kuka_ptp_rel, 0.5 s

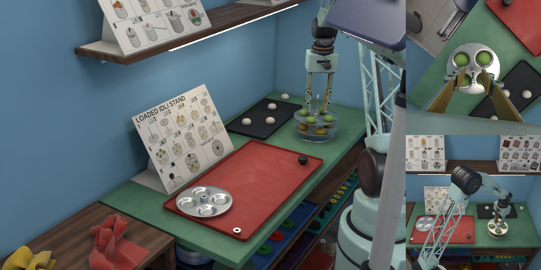R joints 53 28 107 0 45 6, 455 -564 957, 0 0 -100, 86 51 0, 52. Torso joints 14. Camera -175 1226 1715, 51 -74 -43, -83 -56 -2

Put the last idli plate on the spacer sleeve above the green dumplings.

PTP_REL {A1 -2.00, A2 -3.50, A3 4.10, A4 0.04, A5 -0.50, A6 1.48}
